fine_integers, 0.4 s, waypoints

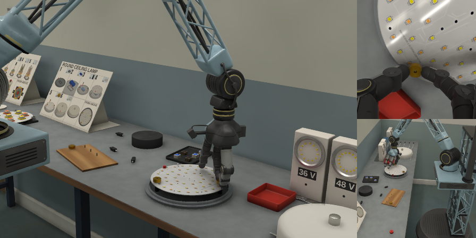R 567 -373 60, 1 0 -100, 67 74 0, 17, tips 0 -23 175, 30 107 171, 0 17 177, -30 99 175. Camera -480 -1001 570, 77 58 -27, 61 -80 2
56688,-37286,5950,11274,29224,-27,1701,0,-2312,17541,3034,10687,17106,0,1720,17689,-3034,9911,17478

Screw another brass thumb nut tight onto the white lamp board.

56804,-37324,5951,22559,21811,36,228,0,-1172,17158,3034,10876,16998,0,327,17098,-3034,9814,17525
